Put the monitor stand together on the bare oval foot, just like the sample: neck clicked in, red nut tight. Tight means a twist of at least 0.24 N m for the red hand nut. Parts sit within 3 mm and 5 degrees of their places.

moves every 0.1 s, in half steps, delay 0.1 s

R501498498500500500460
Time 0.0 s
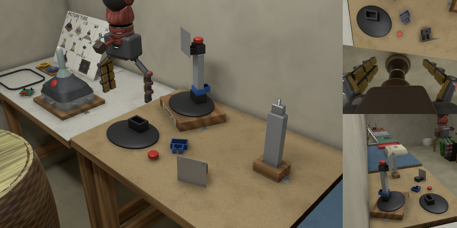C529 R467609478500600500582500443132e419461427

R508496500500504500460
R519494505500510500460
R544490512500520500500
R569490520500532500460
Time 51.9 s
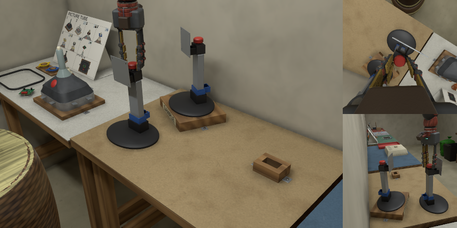C529 R464606539500600499403500526042e423478461

R501496496500412500500
R501496496500386500500
R501496498500380500500
R501496496500380500500
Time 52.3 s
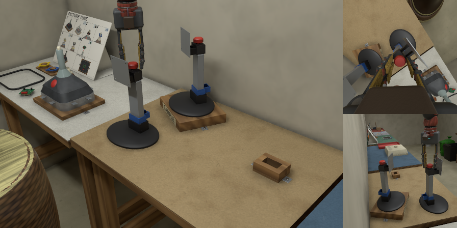C529 R464606538500600499406500466042e423478461

R501496496500380500500
R501496496500380500500
R501496496500380500500
R501496498500380500500
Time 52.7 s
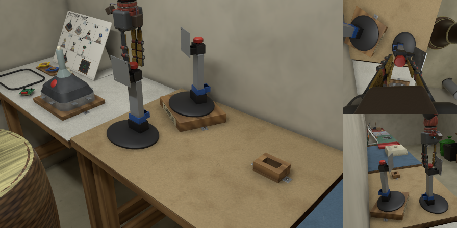C529 R464606538500600499462499407042e423478461

R501496498500380500500
R501496498500380500500
R501496496500380500500
R501494496500380500500
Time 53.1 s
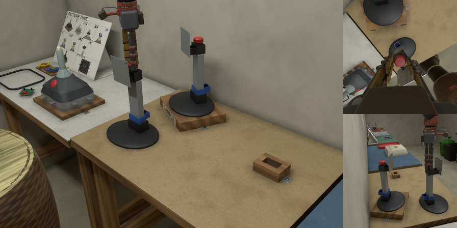C529 R464606539500600499543499410042e423478461

R501494496500380500500
R501496496500380500500
R501496498500380500500
R499496498500380500500
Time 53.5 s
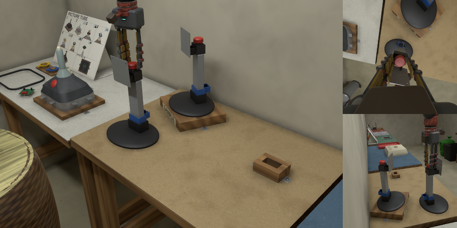C529 R464606538500600500596500472042e423478460

R499496498500380500500
R499496496500380500500
R501496496500380500500
R501496496500380500500
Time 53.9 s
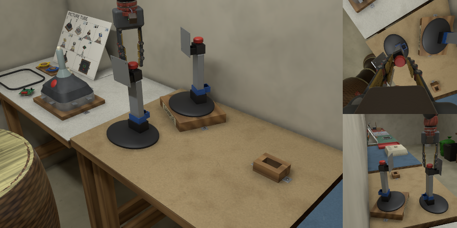C529 R464606538500600500585500553042e423478460

R501496496500380500500
R501496496500380500500
R501496498500380500500
R501496498500380500500
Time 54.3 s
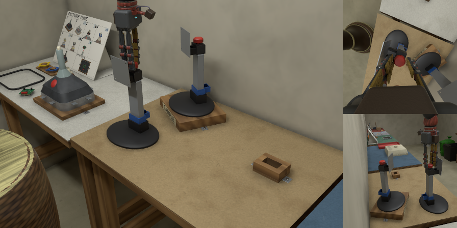C529 R464605538500600499518501598042e423479460

R499496498500380500500
R499496496500380500500
R501494496500388500480
R501494496502426501500
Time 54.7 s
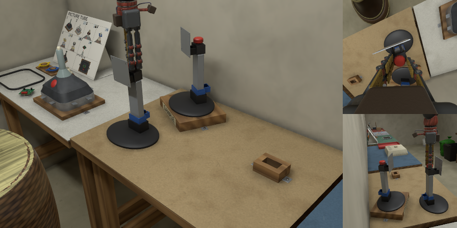C529 R464605538500600499439501579042e423479460

hold
hold
hold
hold
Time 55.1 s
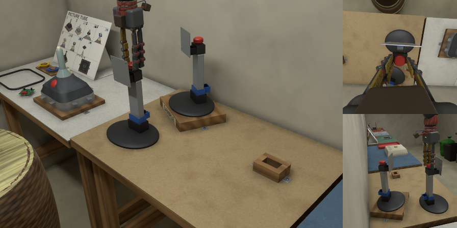C529 R464605538500600500423500564042e423478460

hold
hold
hold
hold
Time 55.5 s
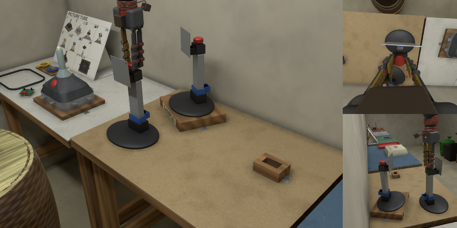C529 R464605538500600500423500564034e423478460

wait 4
R501496496
hold
hold
R501496496500546500500
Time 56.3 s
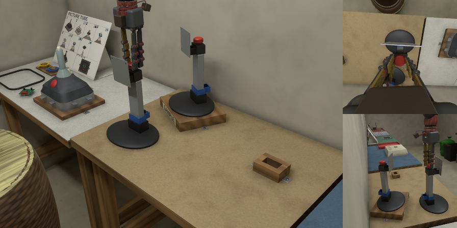C529 R464605538500600500423500564034e423478460

R501496496500592500500
R501496496500618500500
R501496496500620500500
R501496496500620500500
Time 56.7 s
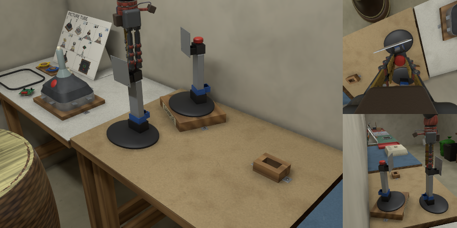C529 R464605538500600500474500596034e423478460

R501496496500620500500
R501496496500620500500
R501496498500620500500
R501496498500620500500
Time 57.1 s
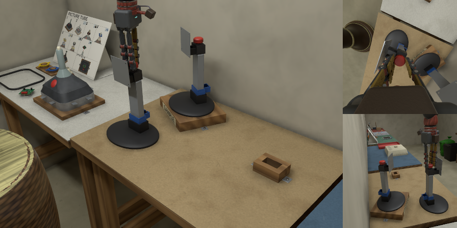C529 R464605538500600500554500584034e423478460

R499496498500620500500
R499496496500620500500
R501496496500620500500
R501496496500620500500
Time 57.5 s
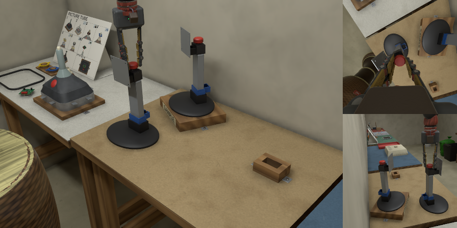C529 R464605538500600499599500517034e422479460

R501496496500622500500
R501496496500622500500
R501496496500620500500
R501496498500620500500
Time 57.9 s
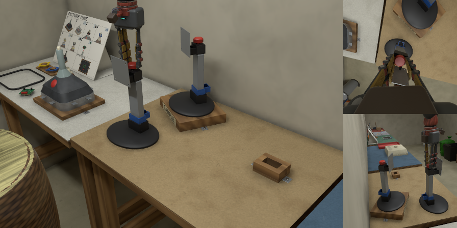C529 R464605538500600499578500437034e423479460

R501496498500620500500
R501496498500620500500
R501496496500620500500
R499496496501620498500
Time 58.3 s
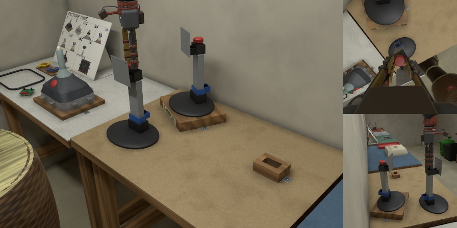C529 R464605538500600499506499400034e423479460

R499496496501620498500
R499496496500620500500
R501496496500620500500
R501496496500620500500
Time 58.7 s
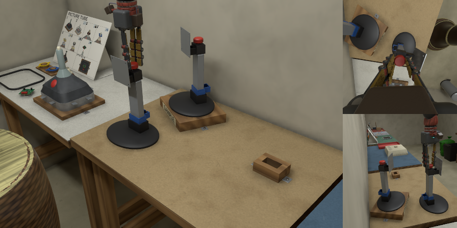C529 R464605538500600499430500429034e423479460

R501496498500620500500
R501496498500620500500
R501496496500612500500
R501496496500574500500
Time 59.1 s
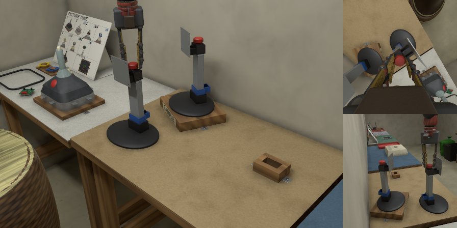C529 R464605538500600499400500504034e423479460

R501496496500532500500
hold
hold
R499496496500500500515
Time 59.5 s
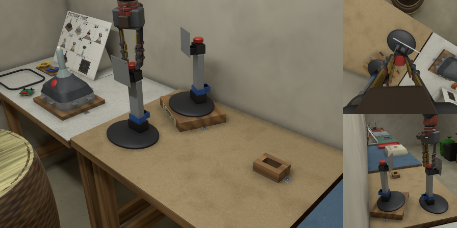C529 R464605538500600500404500527034e423479460

R499496496500500500508
hold
hold
hold
R501498498
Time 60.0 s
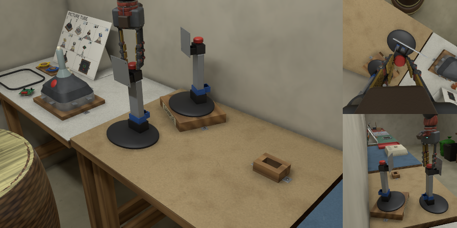C529 R464605538500600499404500527042e423479460

R501498498500492500500
R501498498500452500500
R501496496500410500500
R501496496500386500500
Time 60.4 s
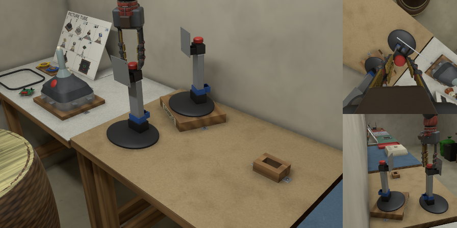C529 R464606538500600499400500496042e423479460

R501496496500382500500
R501496498500380500500
R501496498500380500500
R501496496502380501500
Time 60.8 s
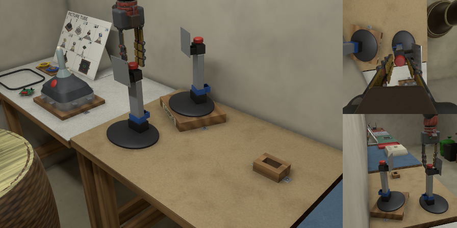C529 R464605538500600499435499424042e422479460

R501496496502380501500
R501496496500380500500
R499496496500380500500
R499498498500380500500
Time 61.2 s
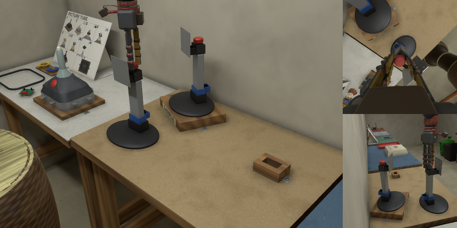C529 R464605538500600500513500401042e422479460

R501496496500380500500
R501496496500380500500
R501496496500380500500
R501496498500380500500
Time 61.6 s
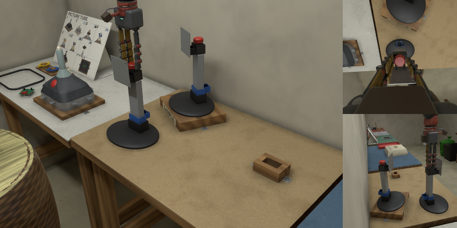C529 R464606538500600500583500444042e422479460

R501496498500380500500
R501496498500380500500
R501496496500380500500
R501496496500380500500
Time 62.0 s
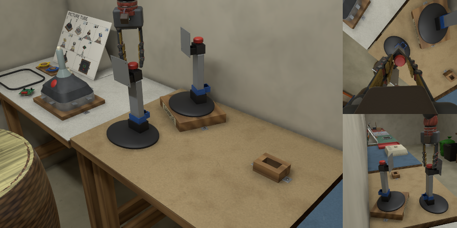C529 R464605538500600499597500524042e423479460

R501496496500380500500
R501496498500380500500
R501496498500380500500
R499498498502380501500
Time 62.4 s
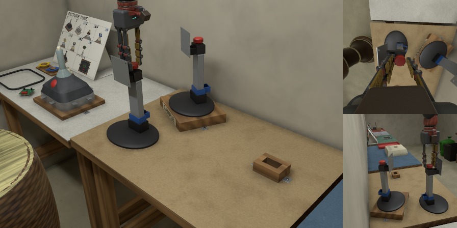C529 R464605538500600499547501588042e422480460

R499498496502380501500
R501496496500380500500
R501494496500380500500
R501496498500380500500
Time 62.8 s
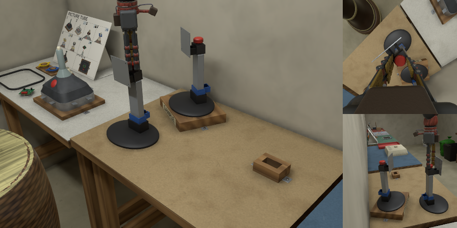C529 R464605538500600499466501594042e422480460

R501498496500388500500
R501496498500426500500
hold
hold
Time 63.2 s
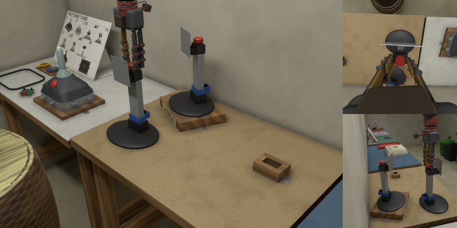C529 R464605538500600499423501564042e422480460

R499498496502500501480
hold
hold
Re509500519
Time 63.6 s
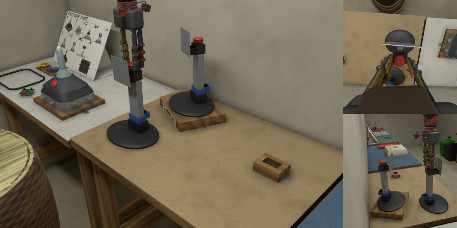C529 R464606538500600500423500563037e422479460

Re509500519
hold
R501496496
Re508502517
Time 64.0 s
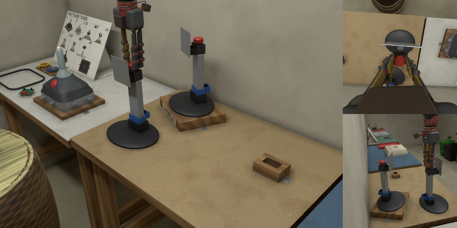C529 R464605538500600500423500564034e423479460

hold
hold
hold
R501496496500548500500
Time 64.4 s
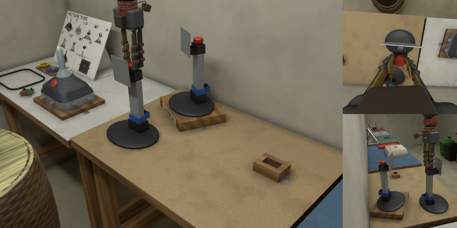C529 R464605538500600500423500563034e423478460

R501496496500594500500
R501496496500618500500
R501496496500618500500
R501496498500620500500
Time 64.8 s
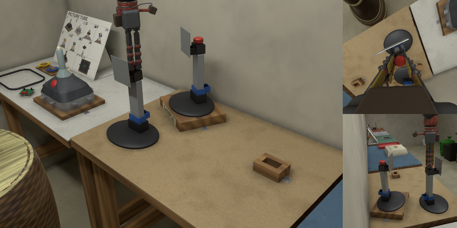C529 R464606538500600500484500599034e423478460

R501496498500620500500
R499496498500620500500
R499496496500620500500
R501496496500622500500
